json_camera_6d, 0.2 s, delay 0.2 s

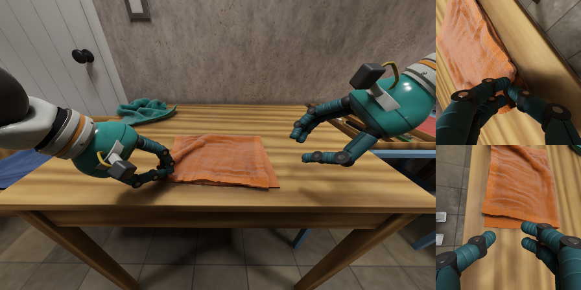R 170 1 281, -57 49 67, 0 -81 59, 32, tips 0 -25 145, 12 24 147, -12 24 147. L -118 51 312, 43 40 81, -56 82 -11, 0, tips 0 8 146, 12 -6 147, -12 -3 147. Base. Head 0 34. Camera 1060, 0 -83 -56
{"right": {"position": [0.170, 0.001, 0.281], "rotation": [-0.824, -0.331, -0.459, -0.004, -0.809, 0.588], "gripper": 0.032, "thumb": [0.000, -0.025, 0.145], "index": [0.012, 0.024, 0.147], "middle": [-0.012, 0.024, 0.147]}, "left": {"position": [-0.118, 0.051, 0.312], "rotation": [0.705, 0.407, -0.580, -0.562, 0.820, -0.107], "gripper": 0.000, "thumb": [0.000, 0.008, 0.146], "index": [0.012, -0.006, 0.147], "middle": [-0.012, -0.003, 0.147]}, "base": [0.000, 0.000, 0.000], "head": [0.000, 0.601]}

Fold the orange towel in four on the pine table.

{"right": {"position": [0.113, 0.004, 0.293], "rotation": [-0.832, -0.349, -0.431, -0.008, -0.769, 0.639], "gripper": 0.032, "thumb": [0.000, -0.025, 0.146], "index": [0.012, 0.024, 0.146], "middle": [-0.012, 0.024, 0.146]}, "left": {"position": [-0.118, 0.051, 0.317], "rotation": [0.721, 0.361, -0.591, -0.549, 0.819, -0.170], "gripper": 0.000, "thumb": [0.000, -0.020, 0.129], "index": [0.012, 0.016, 0.135], "middle": [-0.012, 0.019, 0.134]}, "base": [0.000, 0.000, 0.000], "head": [0.000, 0.600]}
